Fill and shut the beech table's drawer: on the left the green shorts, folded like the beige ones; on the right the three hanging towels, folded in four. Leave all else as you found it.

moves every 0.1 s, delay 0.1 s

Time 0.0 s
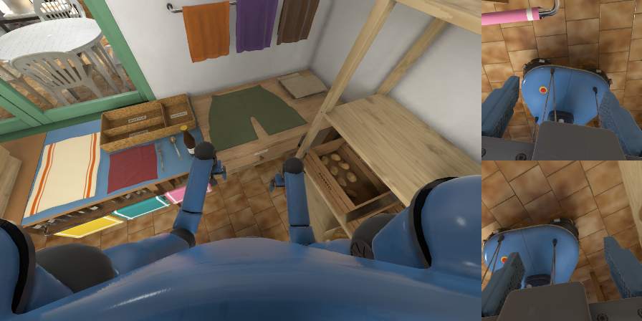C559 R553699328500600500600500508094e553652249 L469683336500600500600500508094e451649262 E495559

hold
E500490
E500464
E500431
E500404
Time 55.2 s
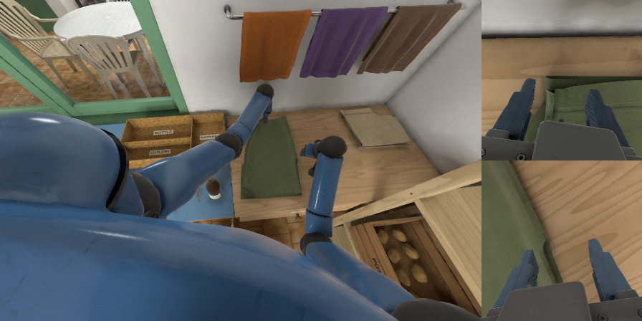C560 R580659349510589544597500476060e561646255 L530670422504593537599500489060e490614330 E522560

L505499495500503500500 B506488514
L505499495500503500500 B507488514
L505500496500503500500 B507488515
L506501496500503500500 B507487515
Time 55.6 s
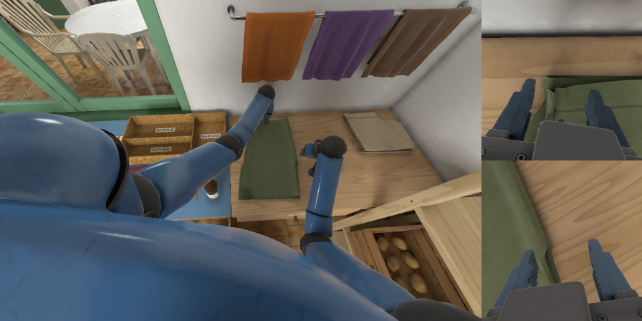C560 R580659350510589544597500476060e561646255 L533670420505593537599500485060e491615329 E522560

L506500495500503500500 B507486516
L506499495500503500500 B507486516
L506499495500503500500 B507486516
L506500494500503500500 B507485516
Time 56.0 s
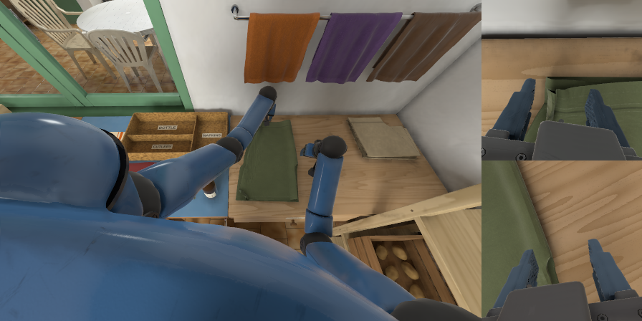C560 R580659350510589544597500476060e560646255 L535670418507593537598500480060e491617327 E522560

L506500494500504500500 B508485517
L506500495500504500500 B508485518
L506500495500503500500 B508485518
L506500494500503500500 B507485517
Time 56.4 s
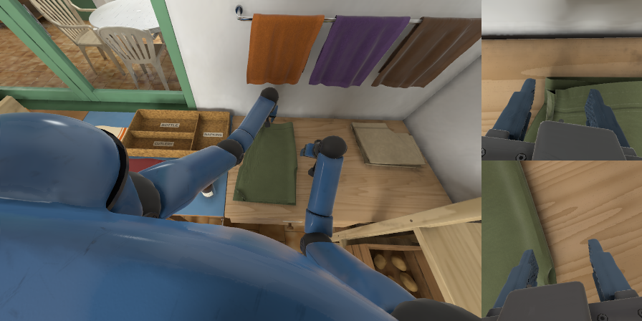C560 R580659349510589544597500476060e560646255 L538670416509593536597500475060e491618326 E522560

L506499493500504500500 B508485517
L506499494500504500500 B508485518
L506500494500503500500 B508485518
L506500494500503500500 B508485517
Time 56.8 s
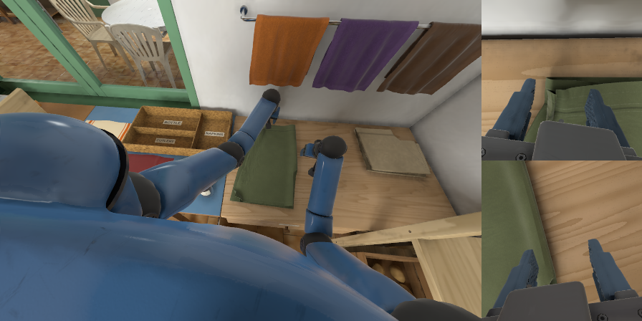C560 R580659350510589544597500476060e560646255 L541670413511593536595501470060e492619324 E522560

L505500494500503500500 B508485517
L505500494500504500500 B507485517
L505500493500504500500 B507485517
L505499493500503499500 B508485517
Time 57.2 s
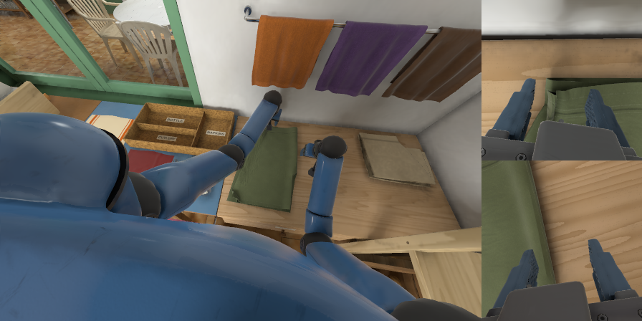C560 R580659349510589544597500476060e560646255 L543670410513593535593501464060e492621322 E522560

L505499494500503500500 B508485517
L505500494500503500500 B507486517
L505500494500503500500 B507486516
L504500494500503500500 B507486516
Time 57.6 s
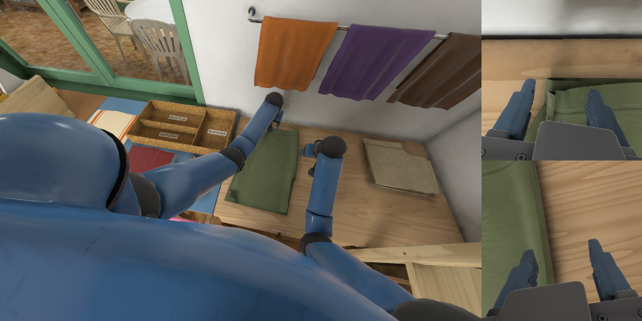C560 R580659349510589544597500476060e561646255 L545670408515593535592500461060e492622321 E522560

L504499494500503500500 B507487515
L504500494500503500500 B506487515
L504500494500503500500 B506487514
L504499494500503500500 B506488514
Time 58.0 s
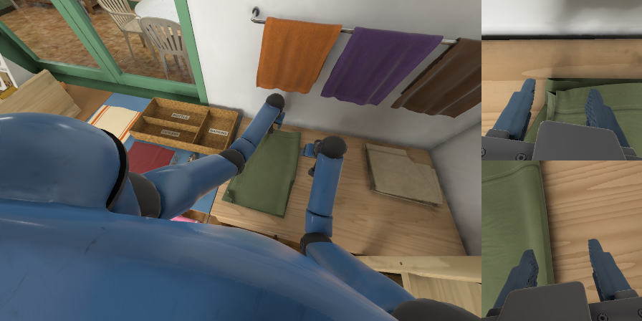C560 R580659350510589544597500476060e561646255 L547670405516593534590500456060e492623319 E522560

L504499494500503500500 B506489513
L503500495500503500500 B506489513
L502500495500502500500 B506489512
L503500495500502500500 B505490512
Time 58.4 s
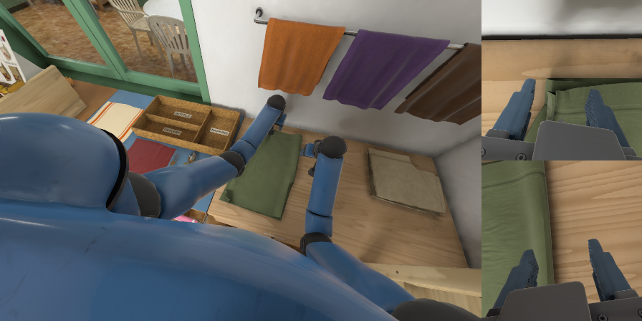C560 R580659350510589544597500476060e561646255 L549670403518593533588500452060e492625318 E522560

L503500496500502500500 B505491511
L502499496500502500500 B505491510
L502499496500502500500 B504491509
L502500496500502500500 B503492509
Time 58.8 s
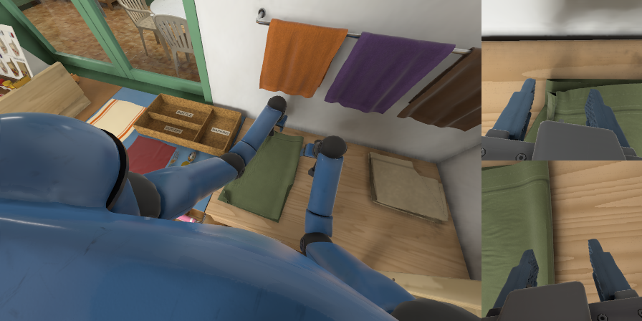C560 R580659350510589544597500476060e561646255 L550670401519593533586501449060e492625317 E522560

L502499496 B503493509
L501499497500501500500 B504494508
L501500497 B503495506
L501501498499501500500 B503495505
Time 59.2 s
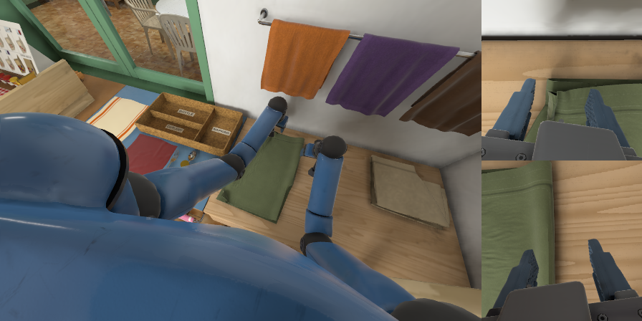C560 R580659350510589544597500476060e561646255 L550670400519593532585501448060e493626316 E522560

L501500498500502500500 B502495505
L501499498 B502496504
B501497503
L500499499 B501498503
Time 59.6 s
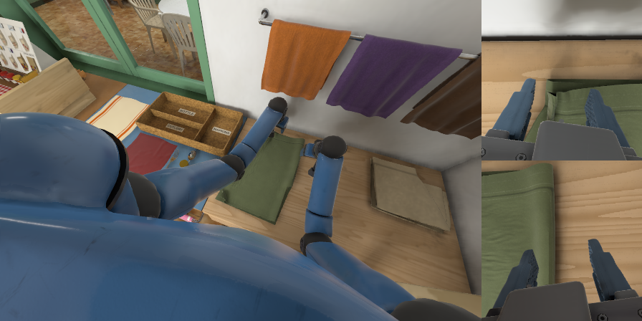C560 R580659350510589544597500476060e561646255 L551670398520593532584501446060e492626316 E522560

L500499499
hold
hold
hold
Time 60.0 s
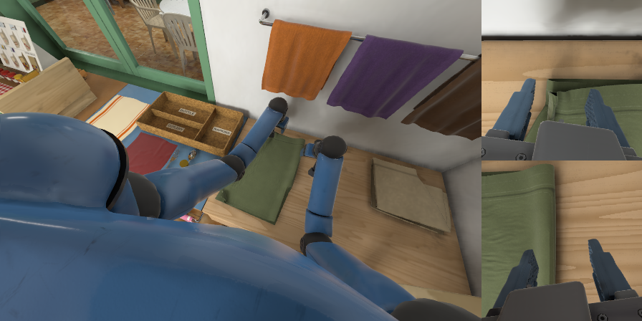C560 R580659349510589544597500476060e561646255 L551670398520593532584501446060e493627315 E522560

hold
E488499
E463497
E436494
E421493
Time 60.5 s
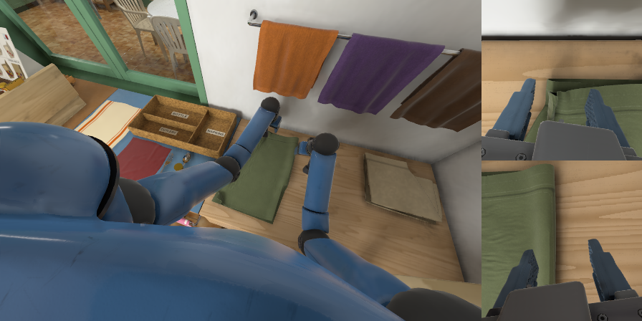C559 R570659356507589545599500485060e559646260 L537670402517593534589501454060e486627314 E517560

E428494
E453496
hold
hold
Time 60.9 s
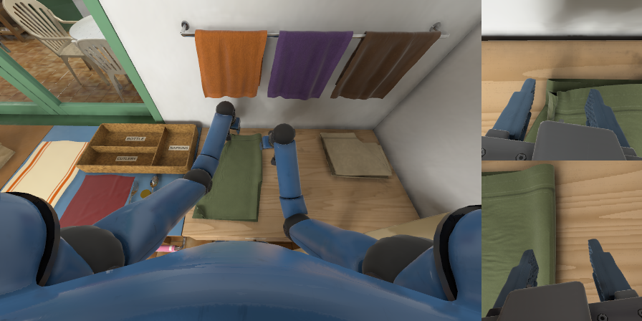C558 R533660370494589545599500513060e549646275 L488670405507593537598501480060e464627306 E501558

hold
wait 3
E498500
E484497
E460492
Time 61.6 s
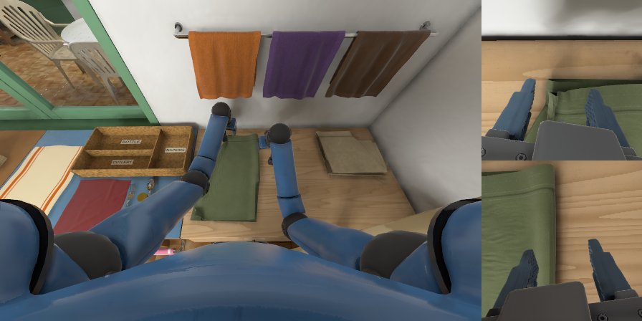C558 R531660370493589545599500514060e548646276 L485671404506593537598501482060e462627306 E500558

E429487
E398481
E373476
E355473
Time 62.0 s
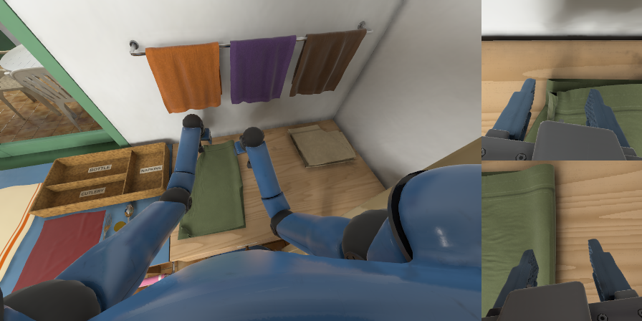C555 R494661373482589541592500539060e536647286 L442671394497593537600501508060e445628293 E485555

E345471
E344471
E351472
E368476
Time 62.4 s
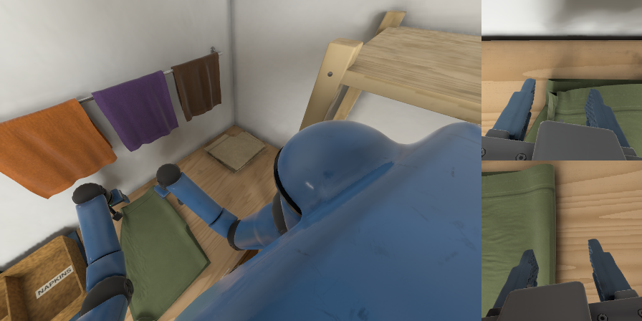C549 R419663345462589525556500583060e501649294 L364673335477593530580501560060e421630251 E452549

E392480
E423486
E456492
hold
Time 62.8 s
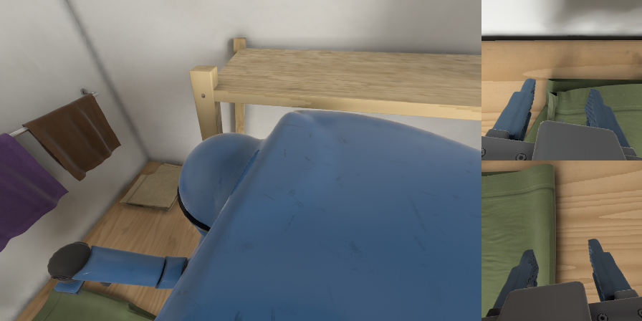C543 R369665278455589499500500600060e465652282 L328676238464593511532501595060e423632201 E418543

hold
hold
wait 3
E502500
E516503
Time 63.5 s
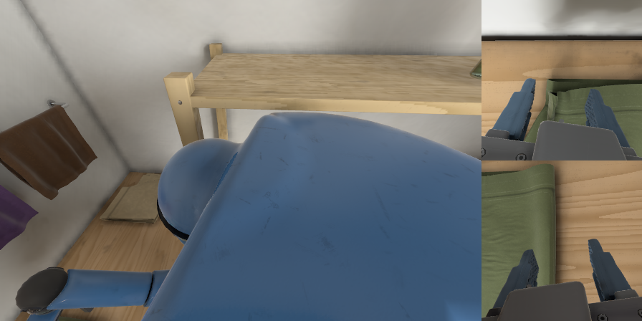C542 R365665268455589496493500600060e461652279 L328676225463593509525501597060e425633195 E414542

E541507
E571513
E602519
E627524
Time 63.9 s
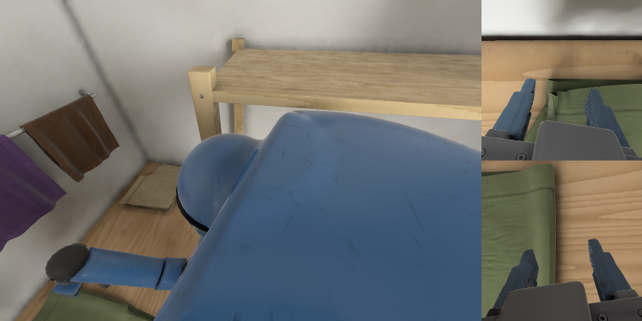C543 R370665282455589501503500600060e466651283 L329676243465593513535501594060e422632203 E420543

E646527
E655529
E657529
E648528
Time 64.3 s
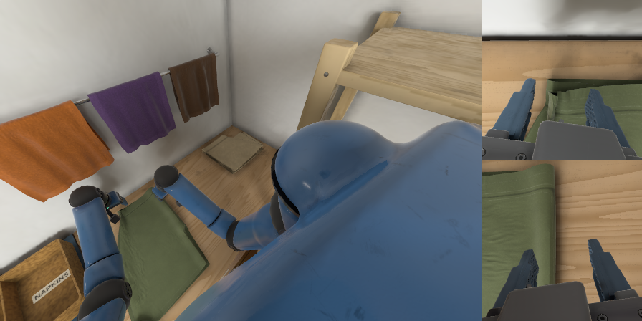C550 R428662351464589528562500578060e506649294 L372673345479593531584501554060e422630257 E457550

E632525
E607520
E577514
E544508
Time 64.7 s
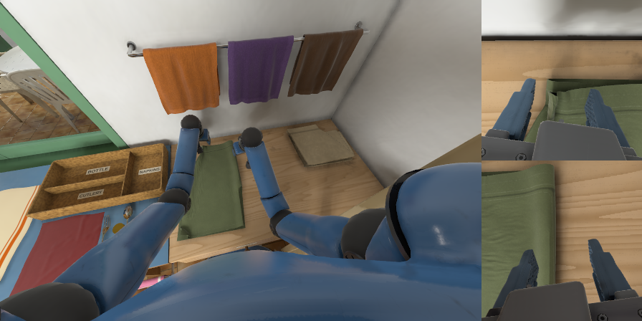C556 R509660373486589543596500529060e541647282 L460671400501593538600501497060e452628299 E491556

hold
hold
hold
hold
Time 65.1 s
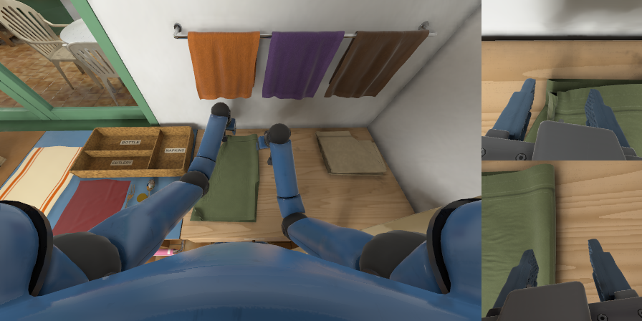C558 R531660370493589545599500514060e548646276 L485671404506593537598501482060e462627306 E500558

hold
hold
R499500505500500501500 L500500499500500499500
R498500511499501502497 L499500499500499498500
R497501518499501502500 L498500500500499498500
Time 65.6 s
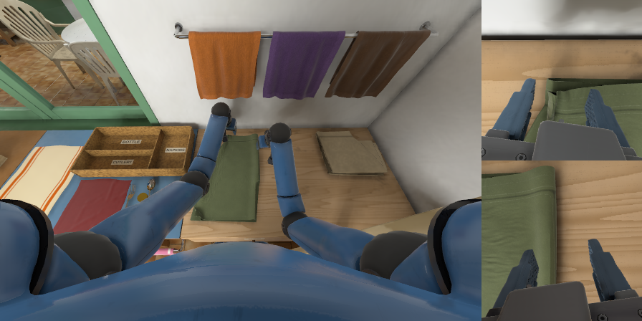C558 R531660372492589545599501514060e548646276 L486671404507593537598500482060e462627306 E500558

R496502524499501503500 L498500500500498497497
R495504527498502504500 L498501499500498496500
R495505529498502504500 L498501499499498495500
R495507528498502505500 L498502499499498495500
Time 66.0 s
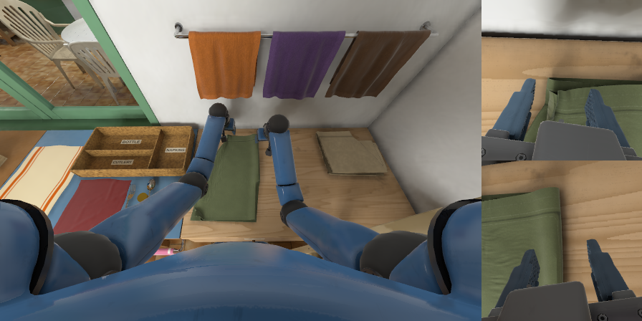C558 R529662383489590542599507511057e548642285 L485671404511592537599494484058e461628305 E500558

R495509525498502505497 L499502499500498495497
R495510523499502505500 L499503499500497495500
R496511521499502505500 L499503499500497494500
R496513518498502505500 L499503499500498495500
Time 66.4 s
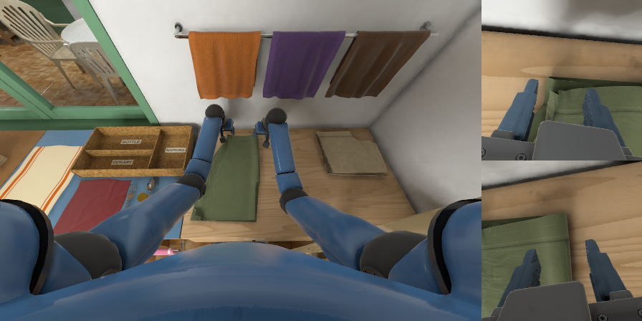C558 R527666394483590540599514508054e547637294 L484672404517591537598486488054e459629304 E500558

R496513516498502504500 L500504500500498495500
R496515514499501503500 L501507500500498496500
R497517512500501502497 L500509500
R497518509 L500512500500500499500
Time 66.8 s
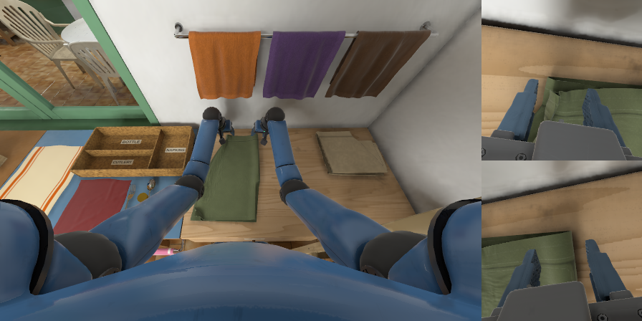C558 R525673401479590538598520505054e547633300 L484675404522590538598480491054e458630303 E500558

R498519507 L500514499
R499515505 L500512499
R499510502500500500500 L500509499
R500505500 L500505500
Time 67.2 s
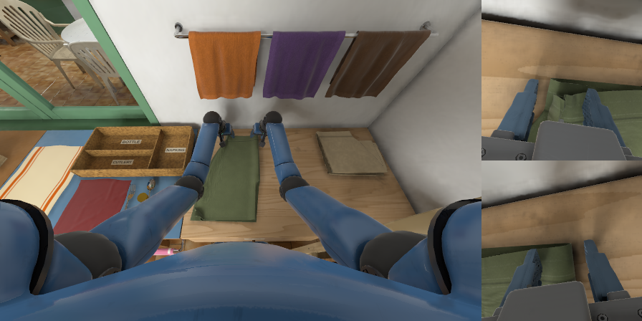C558 R524680404479590538598521505051e547631302 L484680404522590537597479491054e457631303 E500558

R500502500
hold
hold
R500502498500500500495 L500502496499500500492
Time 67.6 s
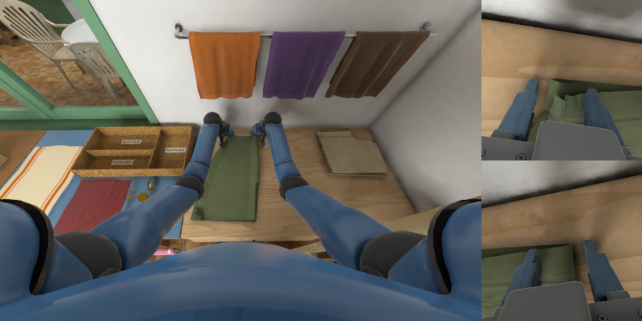C558 R524681404479590538598520505051e547631303 L484681404522590538597480491054e457631303 E500558

R500502496500500500489 L500502493499500500486
R498502495 L502502494
R497502496499500501483 L503502496499500500480
R496501498 L504502497
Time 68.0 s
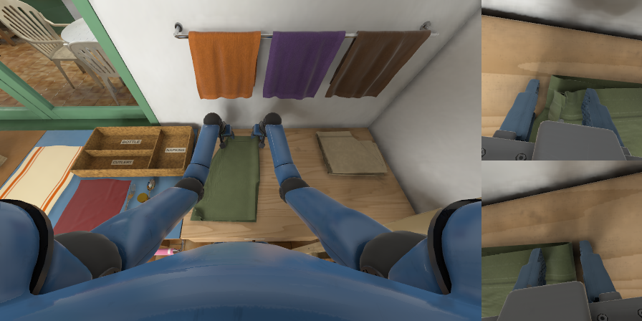C558 R524681403479590538598520505035e547632301 L484681402522590538598480491044e457632302 E500558

R496501499500500500494 L504501499500499499491
R496502499 L504501500
R496501499499500500492 L504501500500500500493
R495501500 L504501500
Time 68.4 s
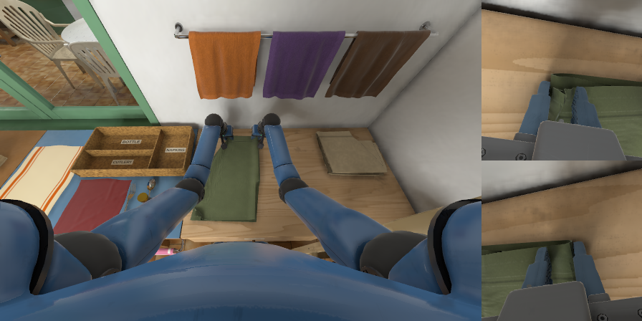C558 R522681403479590538598520505022e547632301 L486681402522590538598479492022e458632301 E500558

R496501500500500500495 L503501500500500500494
R497501500 L504502500
R497502500500500500492 L504502500500500500492
R497502500 L503502500
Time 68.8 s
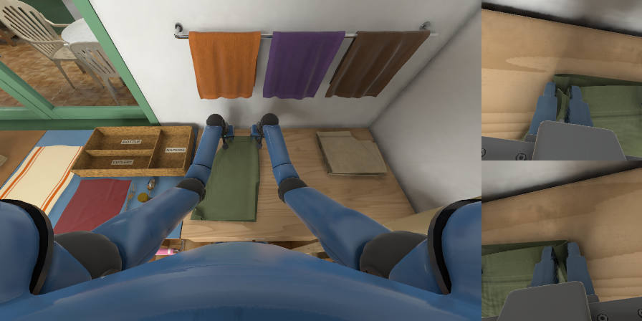C558 R521681403479590538598520505010e546632302 L488681402522590538597479492010e458632302 E500558

R497503500 L502503500499500500495
R496503500 L503503500499500500495
L503503501
R498503501
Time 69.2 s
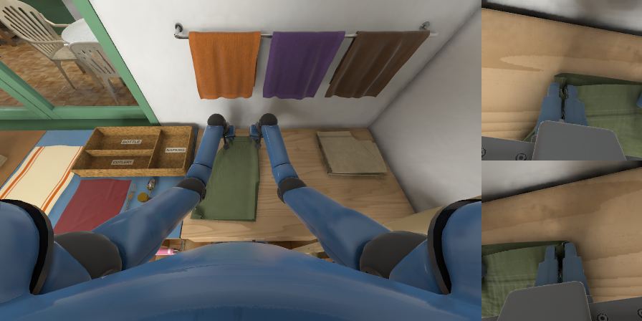C558 R519681403479590538598520505009e545632302 L489681402522590537597479492008e459632302 E500558

R499503501
hold
hold
R500499500 L501500500501500500500
R500495498501500500500 L500496499
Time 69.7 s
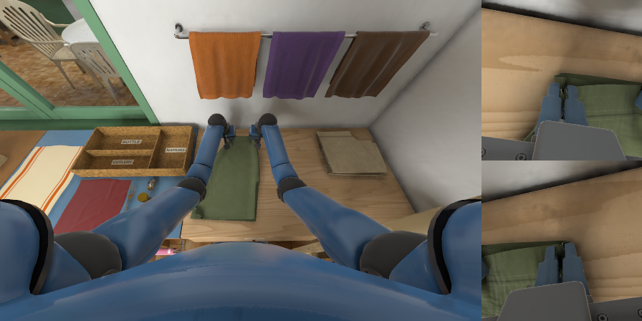C558 R519681403479590538598521505009e545631302 L489681402522590537597479492008e459631302 E500558

R500490497502500500500 L500489497501500500500
R500484496502501500500 L500483495502500500500
R500480494503501500500 L500480494503499500500
R500478492503500501500 L500478493503499499500
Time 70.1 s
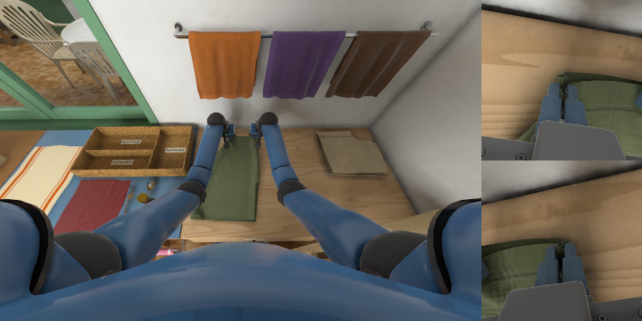C558 R519676401479589541598520505008e545633299 L489676400522589540598480491008e459633299 E500558

R500478491503501501500 L500478491503499499500
R500479491504501500500 L500479491504499500500
R500479491505501500500 L500479491505499500500
R500479489504501500500 L499479489505499500500
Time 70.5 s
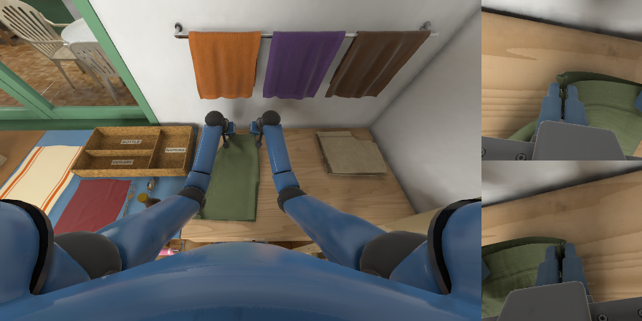C558 R519667397479586546598521505008e545636295 L489667396522586545597479492008e459636295 E500558

R500479488504501500500 L499479488504499500500
R500480488505501500500 L500480488504499499500
R500481488505501500500 L500481488505499499500
R500482487505501501500 L500482487505499500500
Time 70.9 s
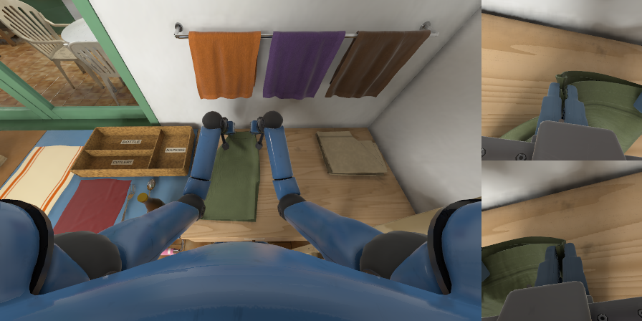C558 R519658392480583552598521505008e546640289 L489658391522583552597479492008e458640290 E500558

R500482486505501501500 L500482486505499500500
R500482485505501500500 L500482485505499500500
R500483484505501500500 L500483484505499500500
R500484484505501500500 L499484484505499499500
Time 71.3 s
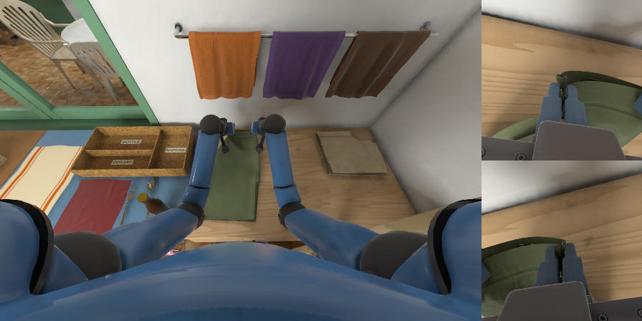C558 R519650385480578559598521505008e546643284 L489650385521578558598480491008e458643284 E500558

R500486485505501500500 L500486485505499499500
R499488487505501500500 L500488486505499500500
R499491490 L500491490503499500500
R500494493502500500500 L500494493502499500500
